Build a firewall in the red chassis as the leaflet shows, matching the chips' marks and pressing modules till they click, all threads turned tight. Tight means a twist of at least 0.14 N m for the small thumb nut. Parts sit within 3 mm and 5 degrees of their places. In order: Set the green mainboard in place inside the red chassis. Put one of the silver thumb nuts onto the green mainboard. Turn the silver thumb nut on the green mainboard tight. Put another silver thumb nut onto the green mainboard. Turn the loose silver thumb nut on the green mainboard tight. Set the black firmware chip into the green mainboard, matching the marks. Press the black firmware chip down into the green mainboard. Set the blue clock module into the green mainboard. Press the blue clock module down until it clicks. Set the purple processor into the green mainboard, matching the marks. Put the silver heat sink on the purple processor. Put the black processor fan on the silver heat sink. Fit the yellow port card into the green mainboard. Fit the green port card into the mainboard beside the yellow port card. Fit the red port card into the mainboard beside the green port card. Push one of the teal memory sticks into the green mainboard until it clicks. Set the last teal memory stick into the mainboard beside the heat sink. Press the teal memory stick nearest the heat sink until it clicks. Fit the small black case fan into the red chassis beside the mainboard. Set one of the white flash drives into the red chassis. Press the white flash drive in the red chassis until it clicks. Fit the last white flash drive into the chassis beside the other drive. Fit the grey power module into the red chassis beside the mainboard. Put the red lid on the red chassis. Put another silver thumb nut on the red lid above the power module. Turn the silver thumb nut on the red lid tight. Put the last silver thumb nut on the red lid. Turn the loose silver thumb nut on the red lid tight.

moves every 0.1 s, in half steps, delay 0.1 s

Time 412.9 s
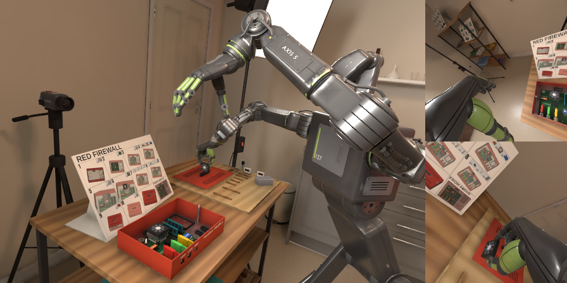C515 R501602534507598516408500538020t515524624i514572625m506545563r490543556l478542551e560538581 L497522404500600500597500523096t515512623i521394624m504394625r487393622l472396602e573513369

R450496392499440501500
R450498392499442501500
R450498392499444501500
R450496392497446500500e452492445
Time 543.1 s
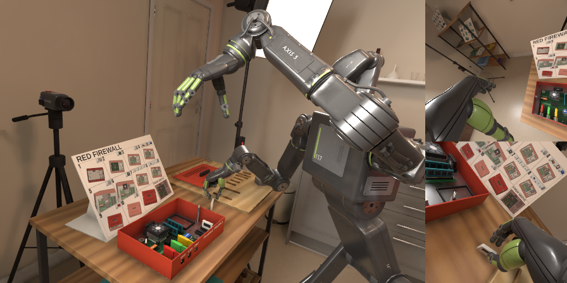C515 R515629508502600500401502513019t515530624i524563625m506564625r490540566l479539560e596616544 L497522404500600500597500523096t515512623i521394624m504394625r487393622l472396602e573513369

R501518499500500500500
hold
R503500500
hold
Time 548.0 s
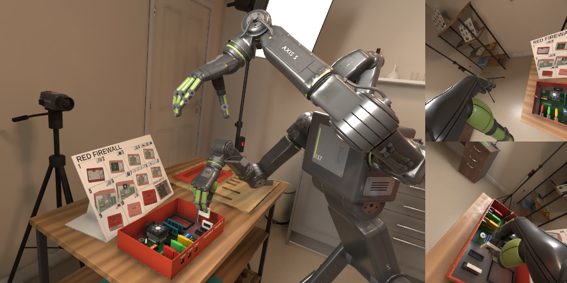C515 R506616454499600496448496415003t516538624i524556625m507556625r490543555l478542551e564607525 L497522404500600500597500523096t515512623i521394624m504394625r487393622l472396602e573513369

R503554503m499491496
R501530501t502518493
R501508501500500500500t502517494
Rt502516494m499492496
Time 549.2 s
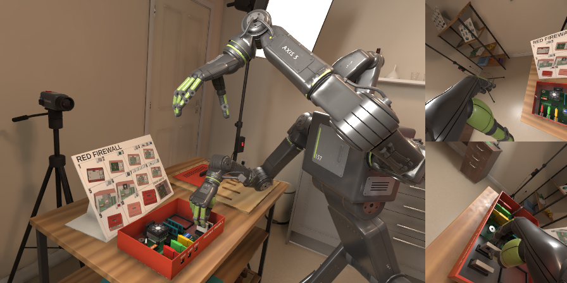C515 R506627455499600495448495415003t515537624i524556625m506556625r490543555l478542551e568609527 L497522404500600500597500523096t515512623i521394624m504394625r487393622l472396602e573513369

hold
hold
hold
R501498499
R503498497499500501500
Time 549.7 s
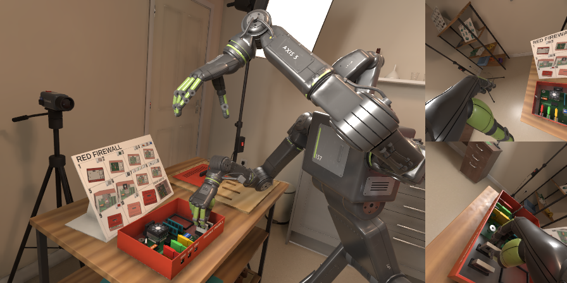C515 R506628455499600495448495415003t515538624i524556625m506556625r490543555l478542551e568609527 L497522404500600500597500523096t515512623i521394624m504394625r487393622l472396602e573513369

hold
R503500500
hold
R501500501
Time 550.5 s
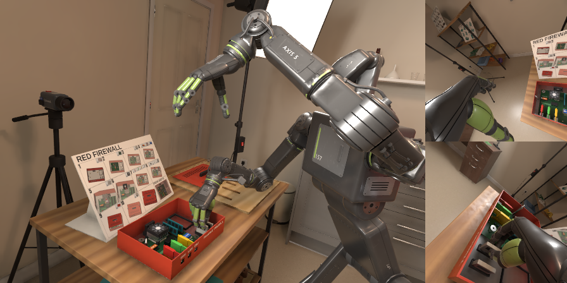C515 R506629455498600495448494415003t515538624i524556625m506556625r490543555l478542551e569610527 L498522404500600500597500523096t515512623i521394624m504394625r487393622l472396602e573513369

hold
Rt503521491i497490495m499490495r500500501l501500501
Rt504533484i496484493m499485492
Rt505535482i496482492m499483491
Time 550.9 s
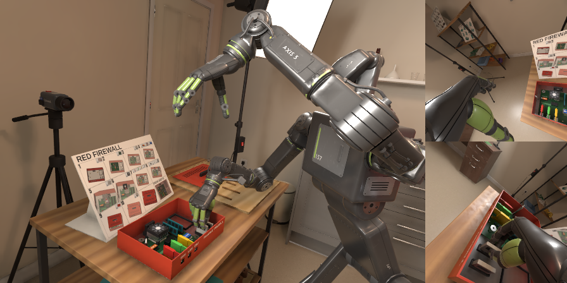C515 R506629455498600495448495415002t516538624i524556625m506556625r490543556l479542551e569610527 L497522404500600500597500523096t515512623i521394624m504394625r487393622l472396602e573513369

Ri496482492
R503502500m498483490l500500499
R503508500t505535481i493484493m500484491r499500499
R501512501i496482492
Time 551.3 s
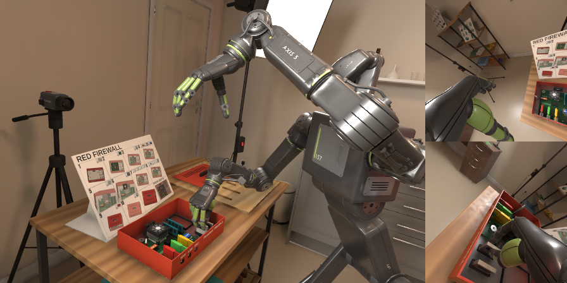C515 R506629455498600494448494415002t515539624i524555625m504555625r490543556l478542551e569610527 L498522404500600500597500523096t515512623i521394624m504394625r487393622l472396602e573513369

R500516503
R501520501
R504522501i490485493r500501500
R504524501
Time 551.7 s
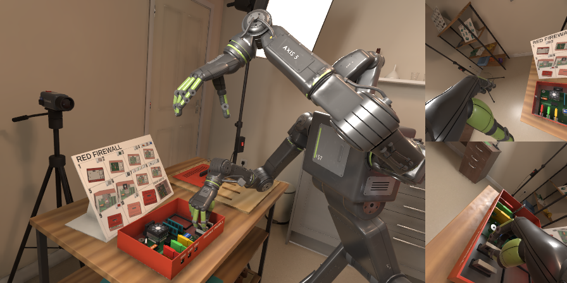C515 R506630455497600494448493415002t517538624i527554625m506555624r489543556l478542551e569610527 L498522404500600500597500523096t515512623i521394624m504394625r487393622l472396602e573513369

R503524503i492483491
Ri497480490
hold
R501514501
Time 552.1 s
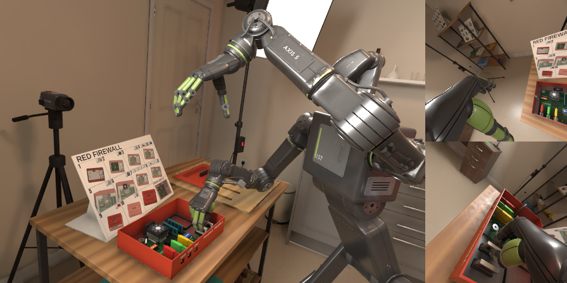C515 R506631455497600494448493415001t516539623i523555625m506555625r490543556l478542551e570610527 L498522404500600500597500523096t515512623i521394624m504394625r487393622l472396602e573513369

R504508501t504533482i496481491
R506502500
R506500500
R506498500
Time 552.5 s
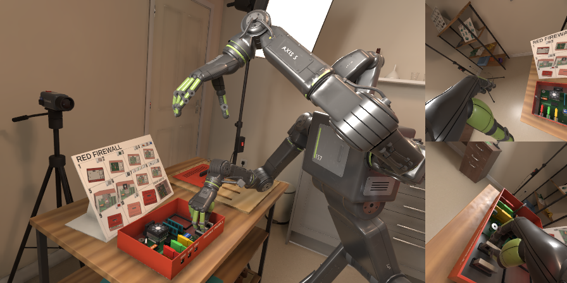C515 R505631455498600495448494415002t517538623i526555625m506555625r490543556l478542551e569610527 L497522404500600500597500523096t515512623i521394624m504394625r487393622l472396602e573513369

hold
hold
R504498498
R504496498t502534482i493482491
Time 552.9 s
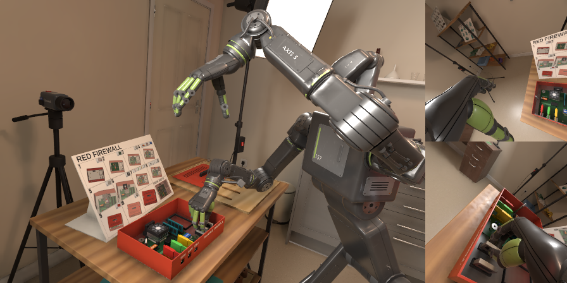C515 R506631455498600495448494415002t517538624i526555625m506555625r490543556l478542551e569610527 L497522404500600500597500523096t515512623i521394624m504394625r487393622l472396602e573513369

hold
R504494498
hold
hold
Rt501519493i494491496m500492496
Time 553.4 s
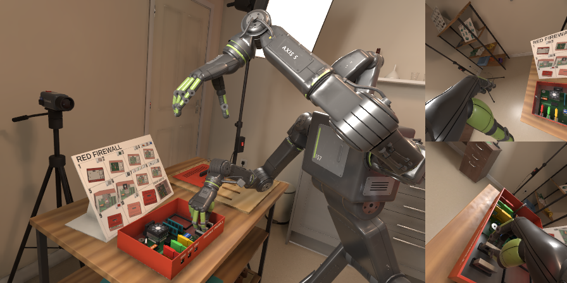C515 R506631455498600495448495415002t517538624i528554625m506555625r490543556l478542551e569610527 L497522404500600500597500523096t515512623i521394624m504394625r487393622l472396602e573513369

Rt501500500i501500500m500499500
Rt500498500i502502500m500502500
Rt500496500i503504500m499504500
Rt500495500i500507500m500506500r500499502l500499501
Rt499495500i498507500m500506500r500500504l501498505
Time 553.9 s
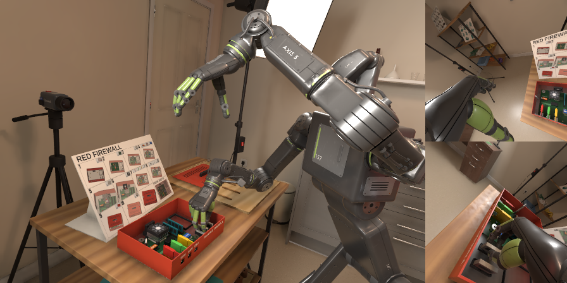C515 R506631455498600495448494415010t516533624i530558625m506559625r490543556l478542551e569610527 L498522404500600500597500523096t515512623i521394624m504394625r487393622l472396602e573513369

Rt499498500i496504500m500503500r500499504l500499504
Ri496501500m500501500r500497504l501498504
R501492501i497500500r500497504l500499504
R501480501i497500500r500499504l501499504
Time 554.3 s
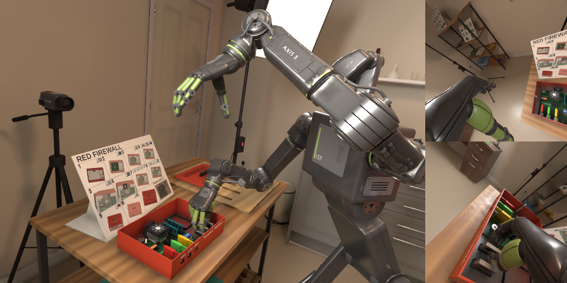C515 R506630455498600495448494415016t516531624i526562625m506562625r490540562l478539556e569610527 L497522404500600500597500523096t515512623i521394624m504394625r487393622l472396602e573513369

R501466501r500500504
R501454501r500500502
R503448500r500500502l500500501e481490488
R501448501e481490485
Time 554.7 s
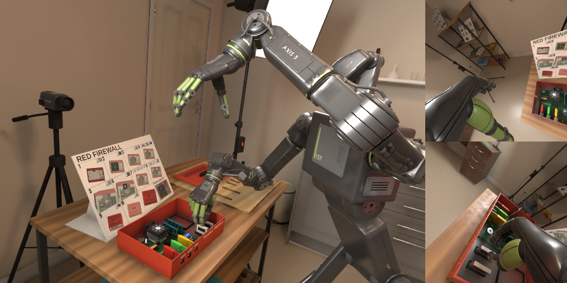C515 R506621455498600495448494415016t515531624i524563625m506562625r490540565l479539559e566608526 L497522404500600500597500523096t515512623i521394624m504394625r487393622l472396602e573513369

R503462500e484490491
R503482500
hold
R501498501
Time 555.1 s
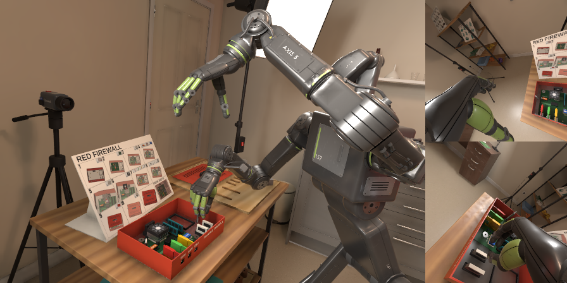C515 R506617455498600495448494415016t515531624i524563625m506562625r490540566l478539559e564607525 L497522404500600500597500523096t515512623i521394624m504394625r487393622l472396602e573513369

hold
Re489492512
Re475478536
Re465464552
Re464456554
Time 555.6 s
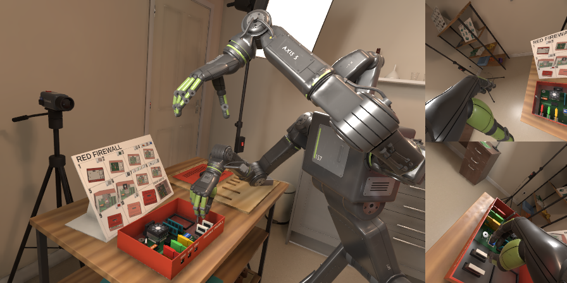C515 R506617455498600495448495415016t515531624i524563625m506562625r490540566l478539559e560603532 L497522404500600500597500523096t515512623i521394624m504394625r487393622l472396602e573513369

Re464454551
R503498500e465450547
Re465448541
Re468446535
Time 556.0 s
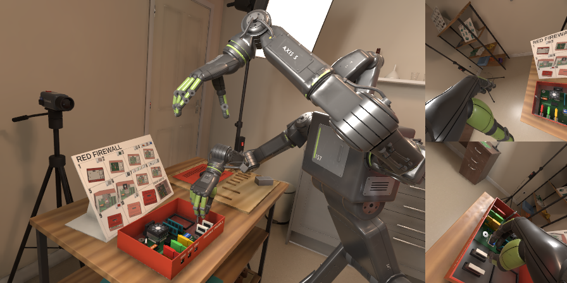C515 R506616455498600495448495415016t515531624i524563625m506562625r490540566l478539559e552592542 L497522404500600500597500523096t515512623i521394624m504394625r487393622l472396602e573513369

R501498501499500499500e474454528
R501498501e486474515
hold
hold
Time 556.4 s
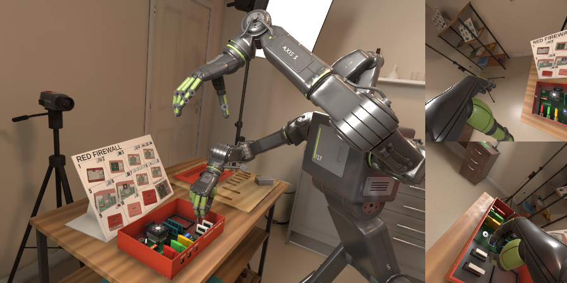C515 R506617455499600494448495415016t515531624i524563625m506562625r490540566l478539559e549586546 L497522404500600500597500523096t515512623i521394624m504394625r487393622l472396602e573513369

hold
hold
R509478511500494500500t500487500i500513500m500513500
R518460528500488500500t500477500i500522500m500523500
R532460554501478501500
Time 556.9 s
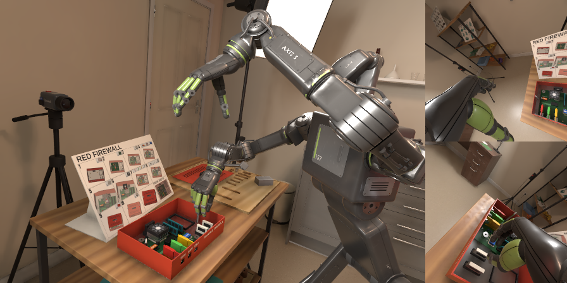C515 R508613457499600494452494413037t515521625i524573625m506573625r490540566l478539559e549584549 L497522404500600500597500523096t515512623i521394624m504394625r487393622l472396602e573513369

R548470574503466500500
R559480592501460499500i500504500
R565490603501458499500
R567496605501458499500
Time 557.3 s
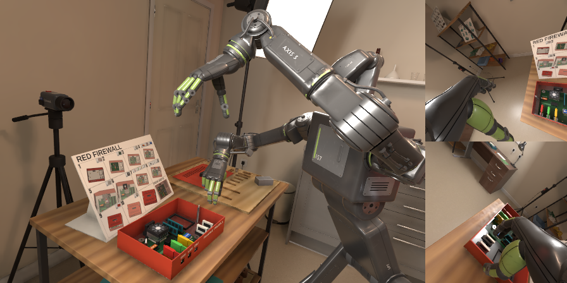C515 R519608476500600495477495403062t515508624i524585625m506585625r490540566l478539560e557577568 L497522404500600500597500523096t515512623i521394624m504394625r487393622l472396602e573513369

R567498605501460499500
R567498605501464499500
R567498605501468499500
R567500605501470499500
